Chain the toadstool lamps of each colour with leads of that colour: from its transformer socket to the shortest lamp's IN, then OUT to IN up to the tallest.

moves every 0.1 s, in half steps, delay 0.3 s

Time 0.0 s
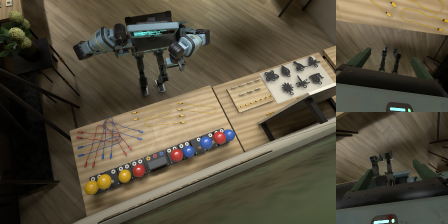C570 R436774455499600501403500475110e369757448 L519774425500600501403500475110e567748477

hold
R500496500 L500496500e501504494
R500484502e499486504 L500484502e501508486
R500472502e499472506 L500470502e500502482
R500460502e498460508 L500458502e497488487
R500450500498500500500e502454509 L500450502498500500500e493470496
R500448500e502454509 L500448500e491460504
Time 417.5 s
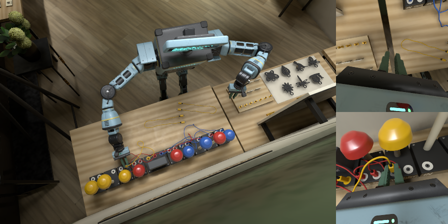C570 R442840271531556423407500463013e412780384 L628806393499598482400500503016e676760463

R498510501
R500518502502500500500
R499522504
R499520504
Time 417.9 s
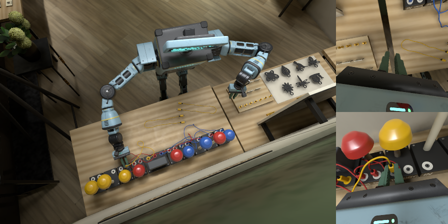C570 R442840271531554422407500463013e412779385 L628806393499598482400500503016e676760463

hold
R499516504506498501500
hold
hold
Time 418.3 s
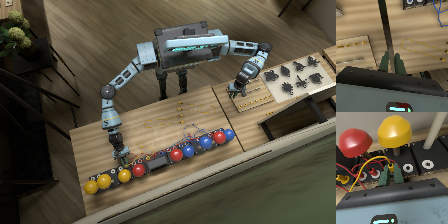C570 R442841272531553421407500463013e412781385 L628806393499598482400500503016e676760463

R499524504
R499536504506500501500
R499540504507500504500
R497548505
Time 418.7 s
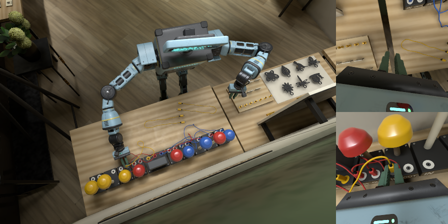C570 R442842272531554422407500463013e412782385 L628806393499598482400500503016e676760463

hold
hold
R499548504
hold
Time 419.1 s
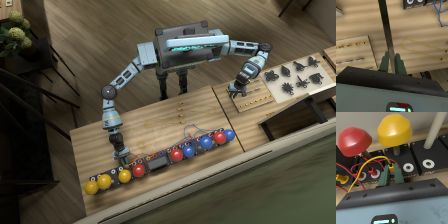C570 R442842272531552420407500463013e412783385 L628806393499598482400500503016e676760463

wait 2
R499534504 L550500514500514500500
R500522502509498504500 L601500535500528498500
R500510502505498503500 L606500540500532498500
R500500500504498501513 L579500531502530499500
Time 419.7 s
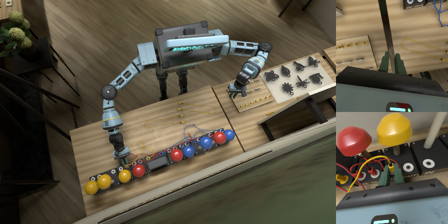C570 R442843272531552421407500463013e412784385 L628806393499598482400500503016e676760463

R500498500 L545500517500518500500
L515500506500506500500
L501500502
R500500502 L498500500
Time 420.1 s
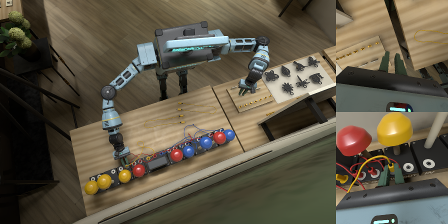C570 R442843272532554422407500462021e412783385 L648806401495598483403500525016e677765482

R495492513
R491480531502500500510
R490464559504498501500e458446539
R494458585509492504500e449438560
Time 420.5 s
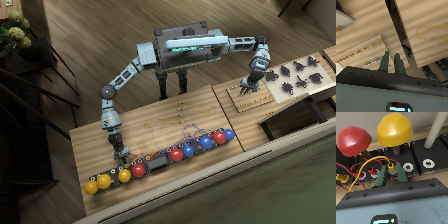C570 R442842272532554422407500462026e412782385 L650806402495598483404500528016e677765484

R518470603520486509500
R546482610528480513500
R565494604531476516500
R579496599533474518500
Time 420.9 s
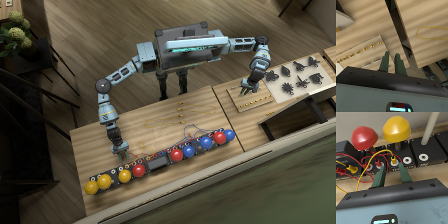C570 R440835284532558425408499460036e403772394 L650806402495598483404500528016e677765483

R584500596532474520500
R586500595530474522500
R589502591529474524500
R590500589529474524500e525482455
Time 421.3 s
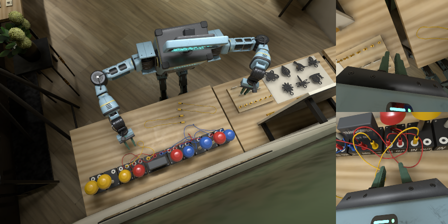C570 R452832307535576445416500446036e398768403 L650806402495598483404500528016e677765484

R590500588527474525500e536476443
R590500588526474527500e549474432
R592502588526474529500e562474422
R590502586522476528500e575472419
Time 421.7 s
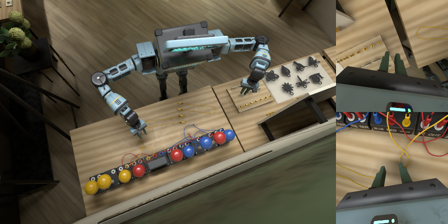C570 R471832327529591469428499431036e401766397 L650806402495598483404500528016e677765483

R589502585522476528500e592472417
R590500586522476530500e615472415
R591500584519476531500e628478420
R589500583517474531500e642480431
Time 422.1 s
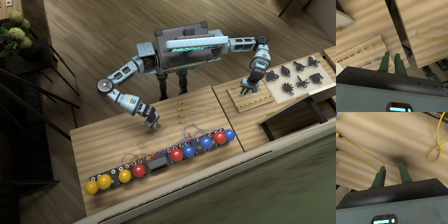C570 R491832346512599490442499418036e414760381 L650806402495598483404500528016e677765483

R589502583515476532500e660486444
R590502586515476532500e672494459
R589504585513476532500e674506478
R587502583510476533500e673510499 Le500498500
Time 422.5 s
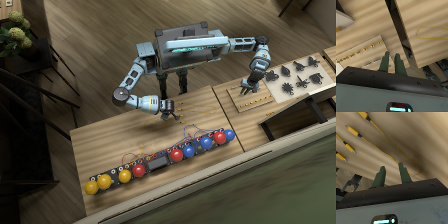C570 R510832365489599505459500409036e442755364 L650806402495598483404500528016e677765483

R586506587508476535500e679518518
R581514583507476532500e668528536
R559530570507478530500
R536538548504480528500
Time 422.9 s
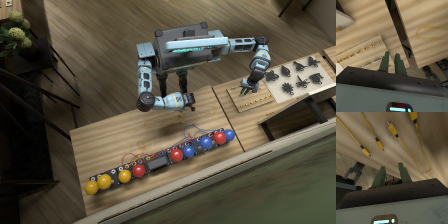C570 R530833384462592509476500403036e481755359 L650806402495598483404500528016e677765483

R513538524502486519500
R498530508502494511500
R494520501501498504500
hold
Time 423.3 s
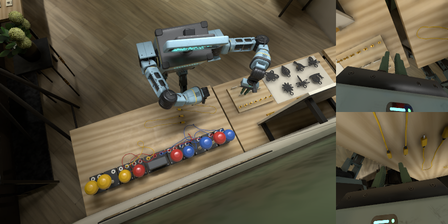C570 R543838399440580504493500400036e511763367 L650806402495598483404500528016e677765483

R500502500
hold
hold
hold
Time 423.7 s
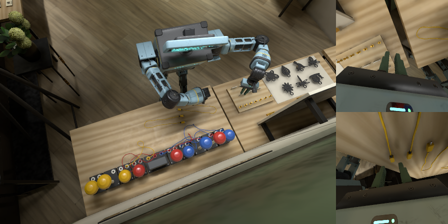C570 R543842400436577503496500400036e515767369 L650806402495598483404500528016e677765483

hold
R494506499500502500492
R488514497500506500500
R488518497500508500500
R490520498500506500500
R486524499
R481528502
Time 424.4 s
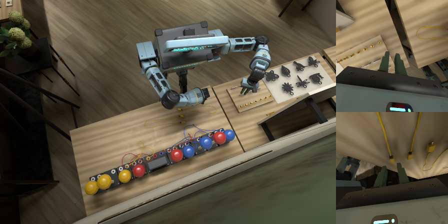C570 R542844400436577504494500400028e513768368 L650806402495598483404500528016e677765484

R485524503
R492518500
R496512499
R500508500
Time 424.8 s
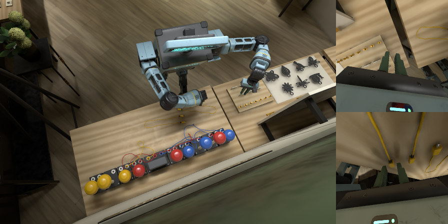C570 R539849400436577506491500400028e511771367 L650806402495598483404500528016e677765484

hold
hold
R500502500
R500500500500502498472
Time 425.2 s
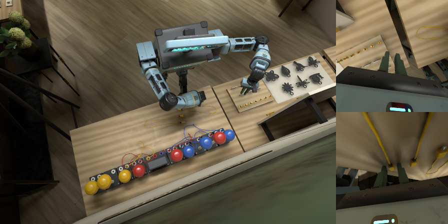C570 R537852400436576506491500400028e511772367 L650806402495598483404500528016e677765484

hold
R500500500500500500500
hold
R500496500
R500482500e499482498
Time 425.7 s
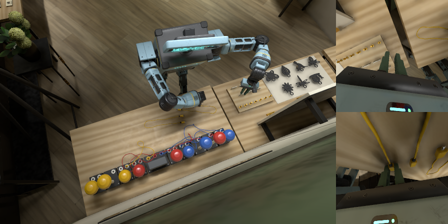C570 R537852400436577506490500400014e510772367 L650806402495598483404500528016e677765484

R500462498e497468497
R503428495500500498500e485450492
R504398491499500496500e479430493
R506382483500498492500
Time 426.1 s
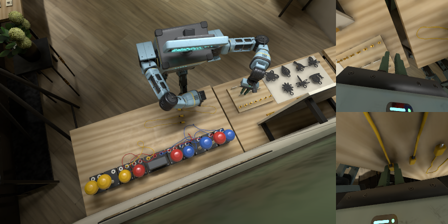C570 R537849400436577506491500400013e511771367 L650806402495598483404500528016e677765483

R510376478498498489500e466414498
R511376472499498485500e459398507
R512378468499496479500e452402511
R514378466498494473500e440420508
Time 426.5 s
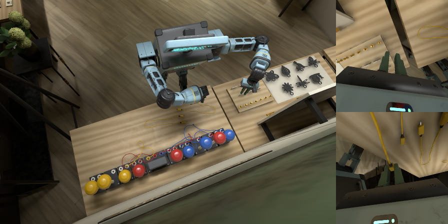C570 R539826397440580505492500400013e506757365 L650806402495598483404500528016e677765484

R513380464497494470500e435438507
R515378463498494465500e430446508
R514382466499494461500e426454509
R514378466499494454500e423462510
